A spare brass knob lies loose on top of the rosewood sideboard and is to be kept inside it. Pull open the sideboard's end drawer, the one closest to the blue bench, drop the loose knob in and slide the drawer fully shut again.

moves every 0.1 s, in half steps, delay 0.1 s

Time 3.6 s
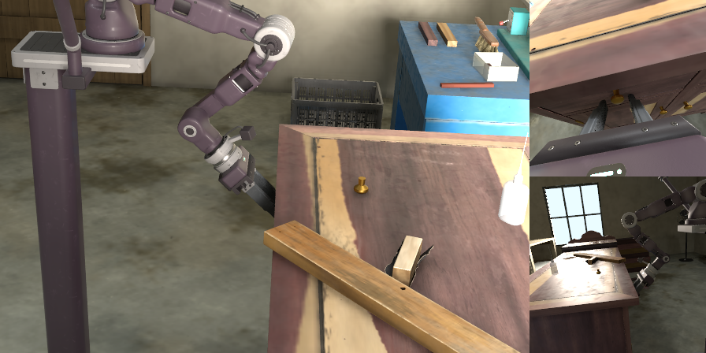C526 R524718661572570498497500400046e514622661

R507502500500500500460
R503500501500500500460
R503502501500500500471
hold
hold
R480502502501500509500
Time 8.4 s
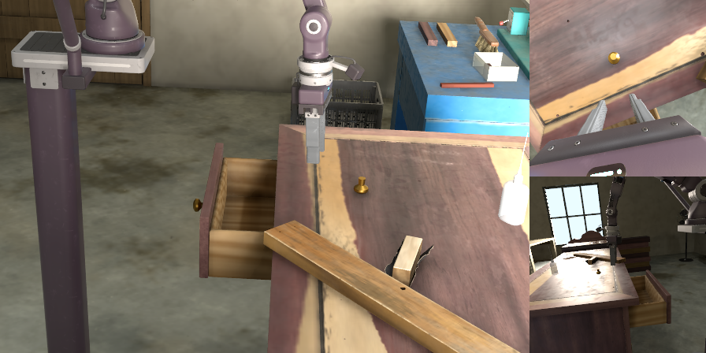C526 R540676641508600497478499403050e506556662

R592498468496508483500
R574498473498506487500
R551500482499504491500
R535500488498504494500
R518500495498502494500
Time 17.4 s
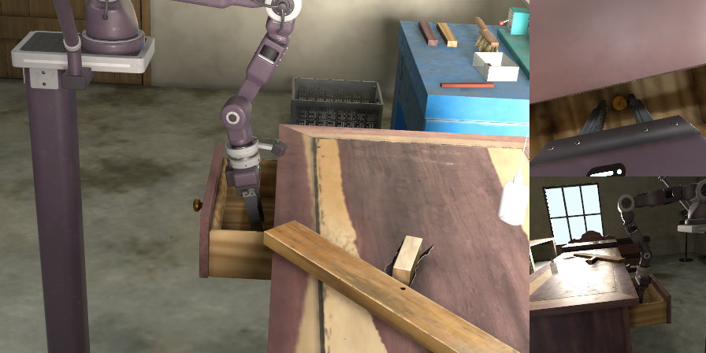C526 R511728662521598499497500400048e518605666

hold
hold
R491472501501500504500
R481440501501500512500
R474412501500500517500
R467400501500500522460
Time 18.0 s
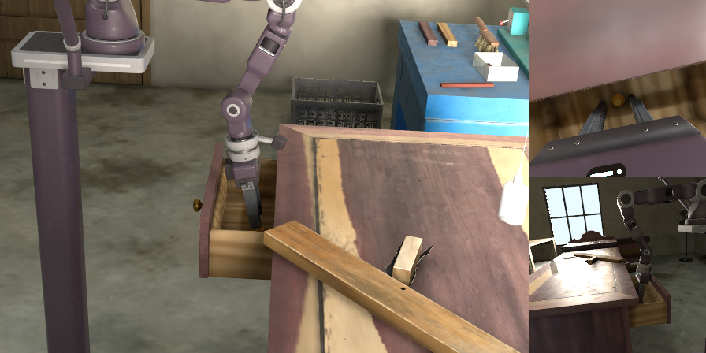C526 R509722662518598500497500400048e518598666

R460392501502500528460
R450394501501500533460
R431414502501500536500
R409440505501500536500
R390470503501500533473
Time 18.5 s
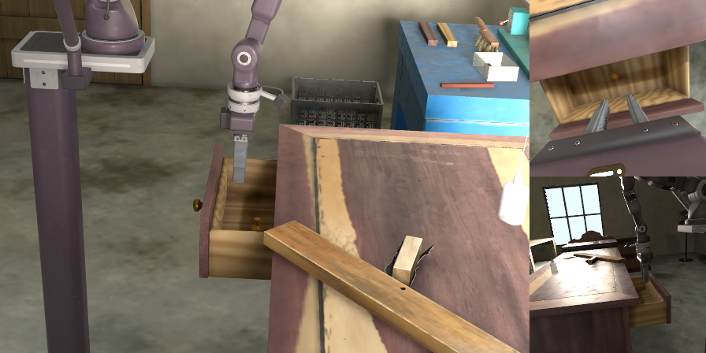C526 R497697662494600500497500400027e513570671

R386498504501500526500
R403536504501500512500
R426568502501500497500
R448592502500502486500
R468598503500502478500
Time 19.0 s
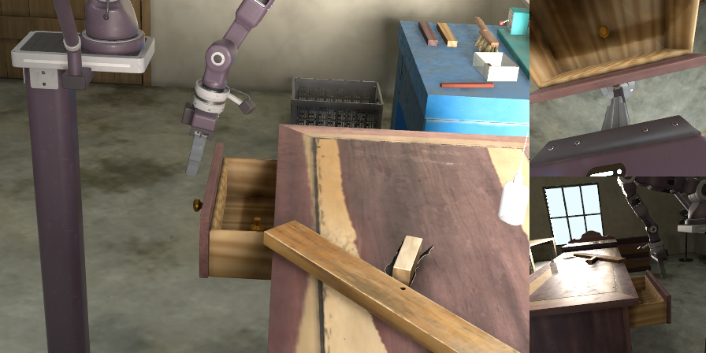C526 R473700663480598501497500400000e517581668

R498576501499500474500
R529544499498500472500
R559520498498500470500
R581508497499500467500
R603506494498500462500
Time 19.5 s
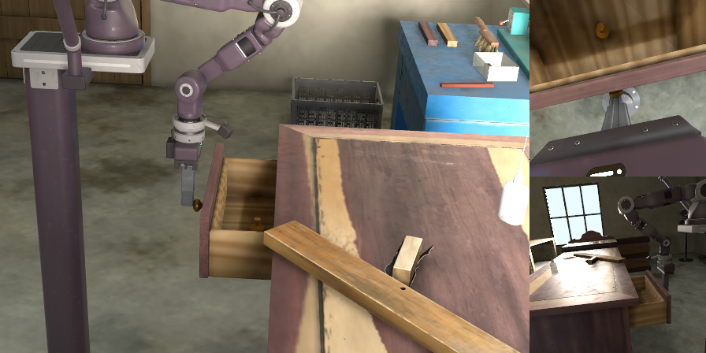C526 R473717663500600500496500400000e518606662

R609504495498500462500
R613504495499500460500
R613504495498500458500
R609502495499500460500
R601500495498500462500
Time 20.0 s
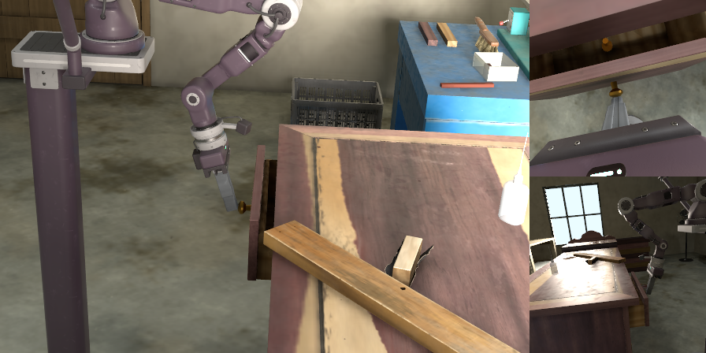C526 R499718662533594499497500400000e517607660

R587498496500500468500
R568498497500500476500
R548498499500500483500
R530498498499500488500
R519498499
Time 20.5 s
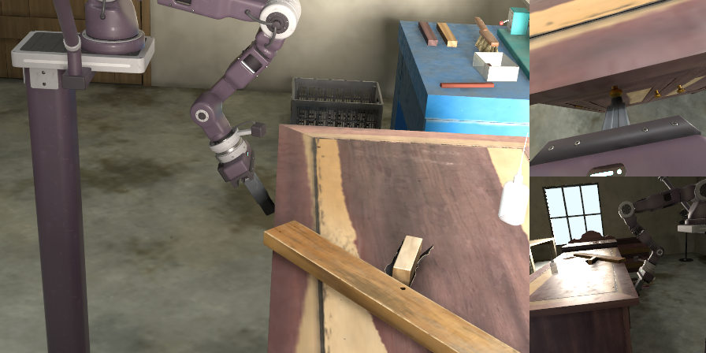C526 R518718661555584499497500400000e517611659

hold
R507498500499500498500
hold
hold
R481488501
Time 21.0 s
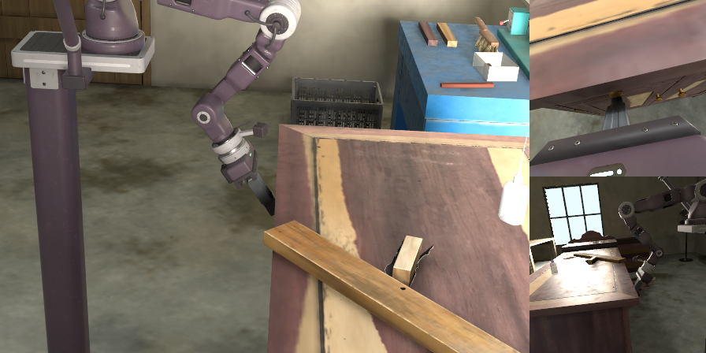C526 R520718661556583498497500400000e517611659

R455478502501500502540
R435466501501500516540
R436460503501500526540
R448462502501500529540
R461470503501500526540
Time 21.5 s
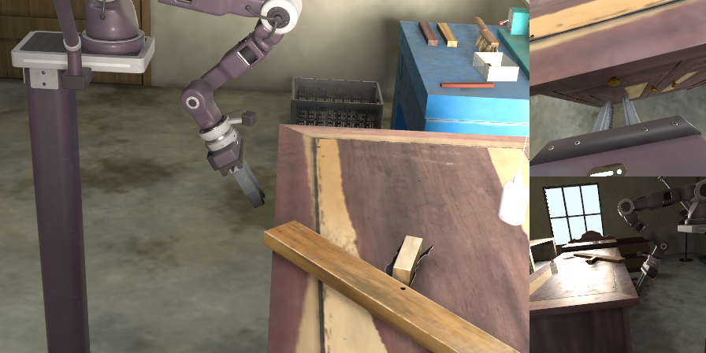C526 R509711662549587498497500400031e517606659

R474480501500500517540
R486490500501500509500
hold
hold
hold
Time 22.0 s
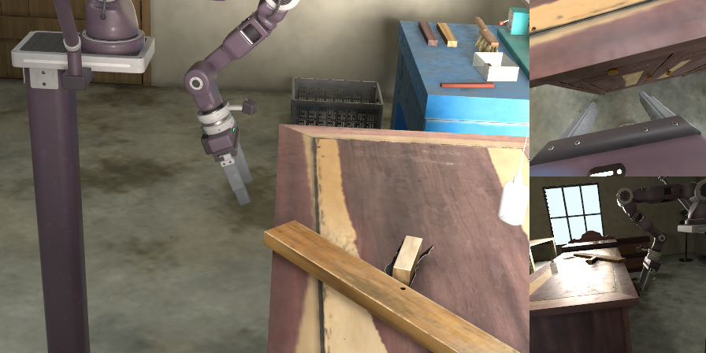C526 R503707662538593499496500400090e518597660

hold
hold
hold
hold
hold
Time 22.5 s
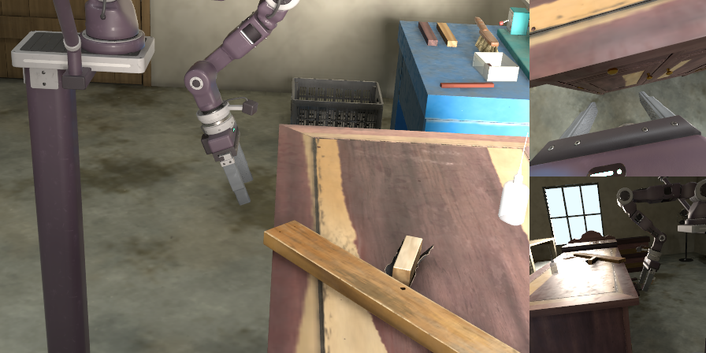C526 R503707662538593499496500400090e518597660

hold
hold
hold
hold
hold
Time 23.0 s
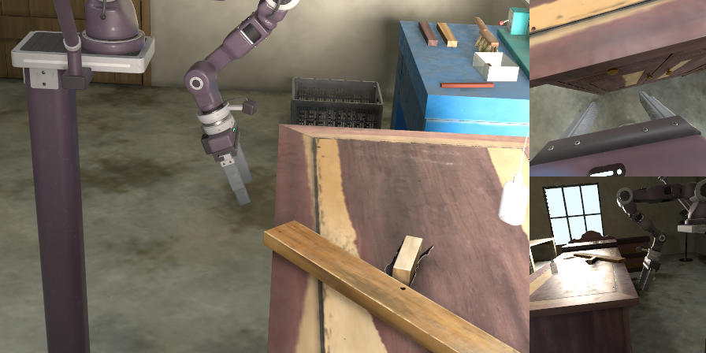C526 R503707662538593499496500400090e518597660

done
